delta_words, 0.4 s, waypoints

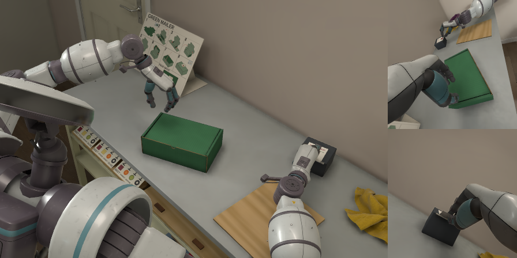R 447 964 1027, 46 61 65, 36 -80 49, 0, tips 22 50 152, 29 66 154, 6 68 154. L -114 876 1216, -5 100 1, -97 -5 23, 37, tips 21 -30 153, 30 -87 155, 6 -87 154. Base. Camera 1059, 1 63 77, 100 -2 0

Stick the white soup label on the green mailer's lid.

R left 13 up 54 near 16 tipaway 0t501511497i500490496m500496498 L left 1 up 1 near 1 tipaway 0 close 1t500500500i500500500m500501500 B500500500
